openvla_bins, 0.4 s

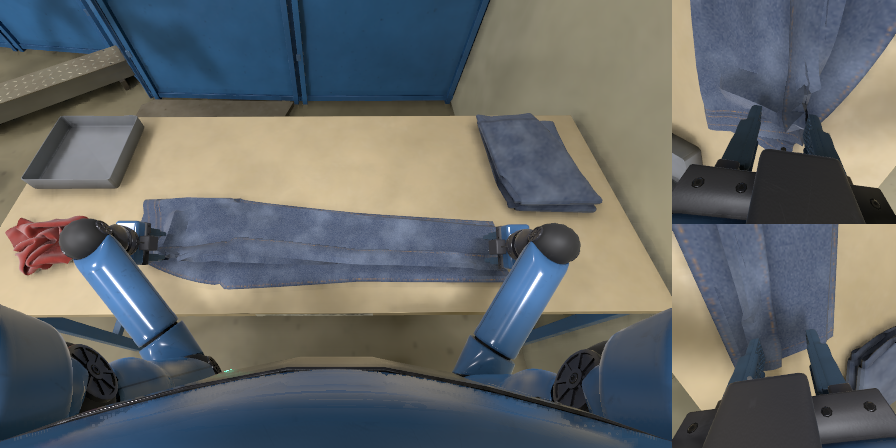R 390 62 773, 0 12 99, 0 -99 12, 47. L -449 54 776, 0 12 99, 0 99 -12, 47. Base. Head 0 60. Camera 1589, 0 -50 -87

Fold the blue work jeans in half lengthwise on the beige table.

128 114 103 128 128 128 127 128 114 103 128 128 128 129 128 128 128 128 128
